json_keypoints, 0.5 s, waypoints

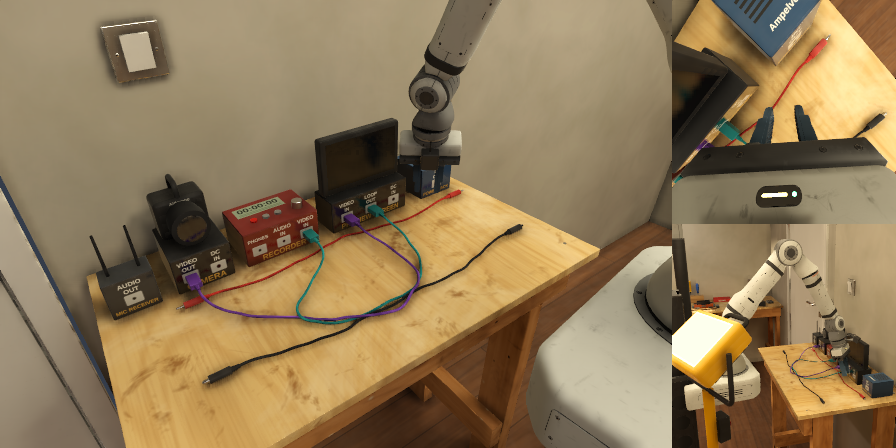R 563 -98 76, 17 -19 -97, -75 -67 0, 29. Base. Camera 36 528 500, 68 -50 -53, -62 -78 -6
{"arm": {"points": [541.9, -74.7, 192.4, 581.0, -81.7, 76.5, 544.7, -114.1, 76.5]}, "base": [0.0, 0.0, 0.000]}

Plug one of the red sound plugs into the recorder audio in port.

{"arm": {"points": [562.5, -150.5, 179.7, 588.0, -178.7, 63.7, 543.7, -184.0, 63.8]}, "base": [0.1, 0.0, 0.000]}
